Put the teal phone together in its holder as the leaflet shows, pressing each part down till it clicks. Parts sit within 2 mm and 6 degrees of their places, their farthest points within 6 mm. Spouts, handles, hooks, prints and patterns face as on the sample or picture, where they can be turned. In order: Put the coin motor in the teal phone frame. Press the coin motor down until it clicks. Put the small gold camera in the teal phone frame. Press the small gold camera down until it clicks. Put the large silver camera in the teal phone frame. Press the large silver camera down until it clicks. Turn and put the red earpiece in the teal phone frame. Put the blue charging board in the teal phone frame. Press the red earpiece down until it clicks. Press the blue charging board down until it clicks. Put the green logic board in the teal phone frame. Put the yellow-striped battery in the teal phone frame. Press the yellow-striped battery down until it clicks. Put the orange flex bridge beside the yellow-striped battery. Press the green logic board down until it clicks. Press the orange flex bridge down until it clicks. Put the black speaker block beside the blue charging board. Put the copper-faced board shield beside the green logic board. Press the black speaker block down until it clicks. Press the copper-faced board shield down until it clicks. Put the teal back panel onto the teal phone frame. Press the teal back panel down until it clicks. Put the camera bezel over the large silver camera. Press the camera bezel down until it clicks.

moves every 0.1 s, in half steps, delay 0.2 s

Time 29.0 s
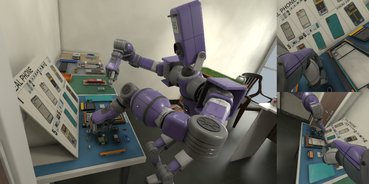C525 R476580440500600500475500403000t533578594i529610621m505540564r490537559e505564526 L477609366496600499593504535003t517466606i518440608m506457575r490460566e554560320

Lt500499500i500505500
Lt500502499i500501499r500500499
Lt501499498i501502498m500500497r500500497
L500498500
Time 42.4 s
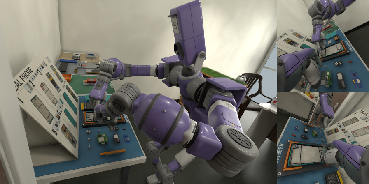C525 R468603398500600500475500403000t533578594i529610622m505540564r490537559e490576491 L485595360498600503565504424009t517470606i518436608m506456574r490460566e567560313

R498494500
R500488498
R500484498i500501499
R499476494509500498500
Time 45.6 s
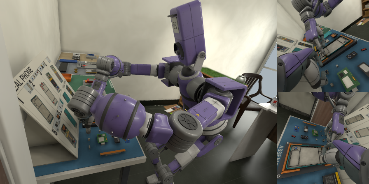C525 R467600397504599512475513404000t533578594i528608622m505540564r490537559e488572484 L465603363499600503534503406009t517470606i518436608m506456574r490460566e543564330

R480488561
R473496582e511496566
R469498589e514496571
R473498578e515500559
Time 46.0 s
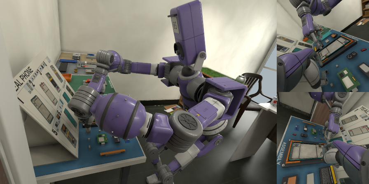C525 R465595406503599514475514404000t533578594i529609622m505540564r490537559e488569487 L465603363499600503534503406009t517470606i518436608m506456574r490460566e543564330

R479502565e514502546
R486502542e510500529
R490500526e506498518
hold
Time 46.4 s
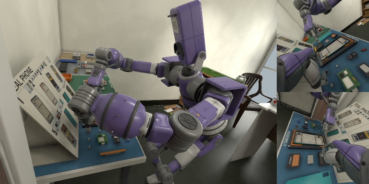C525 R459595421503599514475514404000t533578594i529610621m505540564r490537559e491569500 L465603364499600503534503406009t517470606i518436608m506456574r490460566e543564330

hold
hold
R500500500
L500502500
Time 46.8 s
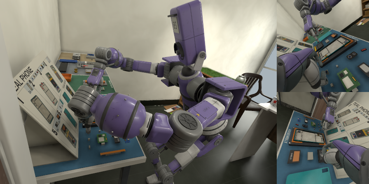C525 R459594423504599514475514404000t533578594i529610621m505540564r490537559e492568502 L465603363499600503534503406009t517470606i518436608m506456574r490460566e543564330

L500516500
L500530500
L500532500e502508499
L499524498
L500514498
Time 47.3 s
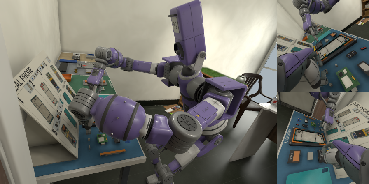C525 R459594423504599514475514404000t533578594i529610621m505540564r490537559e492568502 L465606364499600503534503406009t517470606i518436608m506456574r490460566e543566330

L500506500
hold
Lt500498500i500503500
Lt500495500i500505500
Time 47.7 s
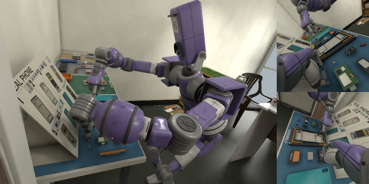C525 R459594423504599514475514404000t533578594i529610621m505540564r490537559e492568502 L465609363499600503534503406009t517470606i518436608m506456574r490460566e543567330

hold
Li501505500
Li501505500
Lt500499500i501505500
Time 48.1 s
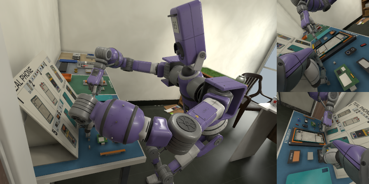C525 R459594423504599514475514404000t533578594i529610621m505540564r490537559e492568502 L465609363499600503534503406003t518466606i518440608m506456574r490460566e543566330

Lt500501500i500501499r500500499
Lt500498498i500503497m500500498r500500497
L500500500m500500497
L500486500t501496498i501504498r500500497
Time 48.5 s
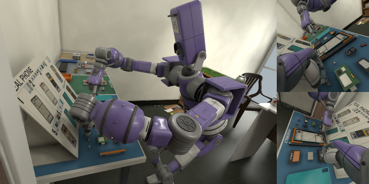C525 R459594423504599514475514404000t533578594i529610621m505540564r490537559e492568502 L465609363499600503534503406002t517466606i519442608m506456574r490460566e543566330

L499472504m500500497r500500497
L494468525m500500497r500500497
L488476551m500500497r500500497
L484490566500498500500m500500497r500500497
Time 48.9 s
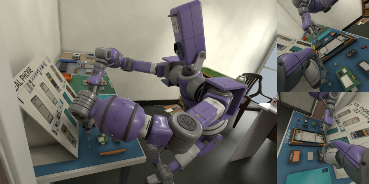C525 R459594423504599514475514404000t533578594i529610621m505540564r490537559e492568502 L465605364499600503534503406002t518466606i519442608m506456570r490460562e543565330

L486498567
L491502549m501500497r500499498
L493502529
L497502514
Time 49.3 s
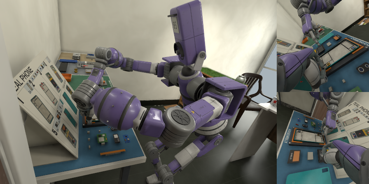C525 R459594423504599514475514404000t533578594i529610621m505540564r490537559e492568502 L463603377499600503535503406002t518466606i519443608m506456567r490460559e539564334

Lr500499499
hold
hold
L498508500500498500500e500496498
L498514500500496500500
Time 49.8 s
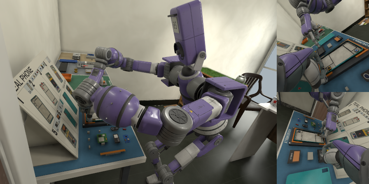C525 R459594423504599514475514404000t533578594i529610621m505540564r490537559e492568502 L462604379499600503535503406002t518466606i519443608m507456565r490458557e538565335

L500514500
R500500500 L500510500i500503499
Lt500499500i500501500
Lt500501500i500499500
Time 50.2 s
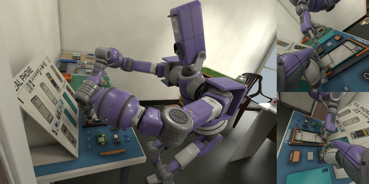C525 R459594423504599514475514404000t533578594i529610621m505540564r490537559e492568502 L462606379499600503537503407002t518466606i519443608m507456565r490458557e538565335

Lt500502500
Lt500503500i500498499
Lt500503501i500497500
L500502500t500503501
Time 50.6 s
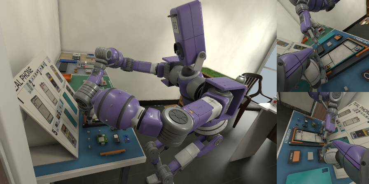C525 R459595423504599514475514404000t533578594i529610621m505540564r490537559e492569502 L462606379499600503537503407003t518467605i519442608m507456565r490458557e538565335

hold
R501500496 L500500500t500502501
R503500480 L504488499t500502501
R506502458 L515478499500502500500t499499501i499500500m499500509r500502509
R510502430 L544480496500508502500t499498500i499502499
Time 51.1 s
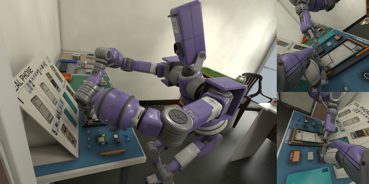C525 R459595423504599514475514404000t533578594i529610621m505540564r490537559e492569502 L462606379499600503537503407006t518469606i519439608m507456565r490458557e538565335

R515502409 L571492496500514500500t500496498i500504498m500500505r500501505
R517502401 L592500493500518500500t500499500i500501500m500500503r500500502
R515504409e488492427 L598502492500520498500t500499500i500499500r500500501e561504449
R511502435 L602504493500520498500e563500451
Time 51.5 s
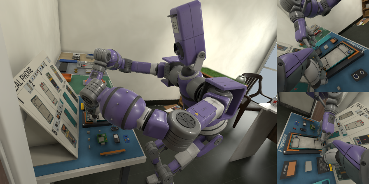C525 R461595410504599514475514404000t533578594i529610621m505540564r490537559e489569492 L470603379498600503532503405004t517468606i518440607m506456573r490460565e544565329

R507500463 L600506495500520498500i500499500e563504457
R504500484 L590508494502518499500e558506464
R501500494 L573508495502516499500
L552508496500510498500
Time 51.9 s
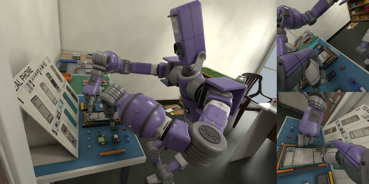C525 R463595396504599514475515404000t533578594i529610621m505540564r490537559e487567480 L490604377499600503519503402004t517467606i518439607m506457574r490460566e557566319

L531504499500506498500
hold
hold
hold
